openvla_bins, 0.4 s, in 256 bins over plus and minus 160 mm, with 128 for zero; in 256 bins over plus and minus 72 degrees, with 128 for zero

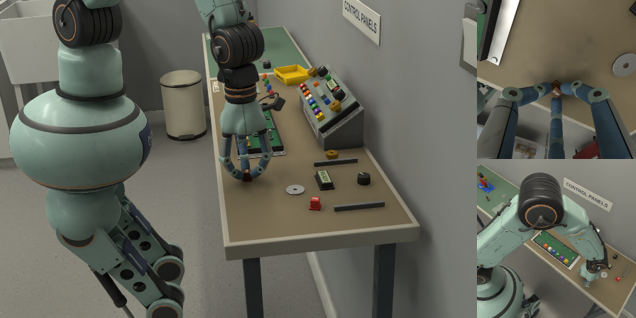R 16 22 1156, 7 90 43, 11 42 -90, 17, tips 0 -16 146, 14 8 146, -15 8 146. Base. Camera 542, -7 -90 -43

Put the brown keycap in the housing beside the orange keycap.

128 124 126 128 128 128 0 128 133 126 121 124 125 135 124 124 128 128 128
